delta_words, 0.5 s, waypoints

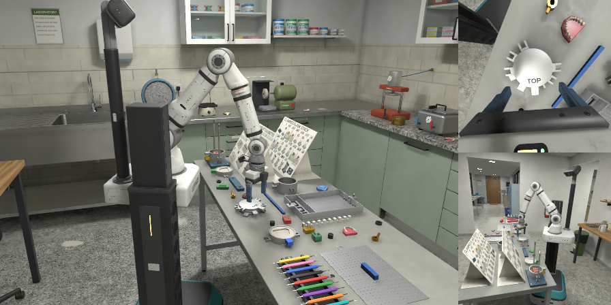R 117 632 1393, 0 100 1, 62 -1 79, 100. Base. Camera 713, 0 30 95, 100 0 0

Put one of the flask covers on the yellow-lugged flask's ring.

R right 4 down 2 near 7 tipnear 1 ccw 1
